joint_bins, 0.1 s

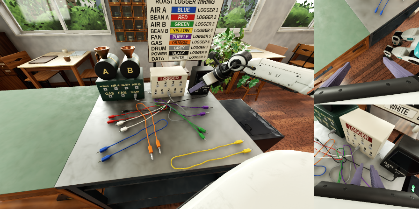R joints 113 92 -110 103 -94 55 6, 517 -490 958, 61 7 -79, 13 -99 0, 26. L joints 94 97 -68 121 -70 98 -22, 327 393 1021, 16 -20 -97, -77 -64 0, 128. Torso joints 323. Base. Head -29 40. Camera 144 -41 1302, 67 -37 -64, -49 -87 0

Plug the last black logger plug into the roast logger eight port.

125 120 129 127 135 126 119 51 128 128 128 128 128 128 128 255 128 128 128 128 128 128
